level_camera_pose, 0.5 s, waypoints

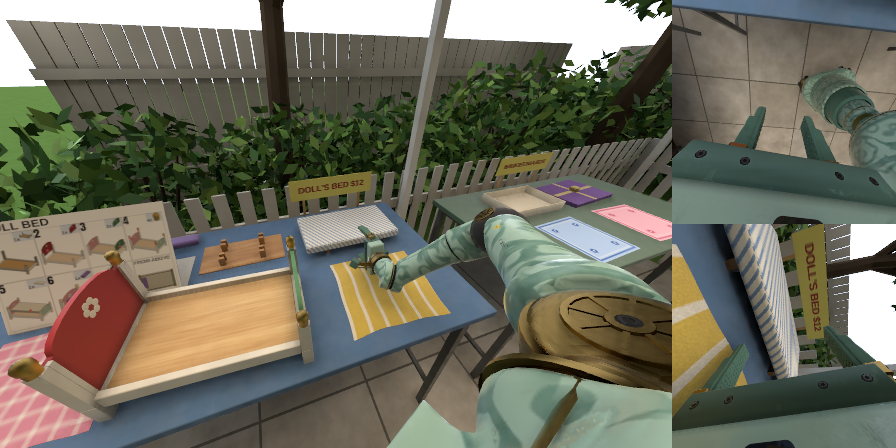R 94 518 627, -31 17 94, -6 -99 16, 106. L -430 291 -83, 0 100 -1, 98 0 18, 50. Base. Head -39 35. Camera 1394, 0 57 82, 100 0 0
R523629407469517594494401516106 L392573229500600499598500518050 B500500500 E500500

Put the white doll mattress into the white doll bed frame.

R518633422470517594494401516106
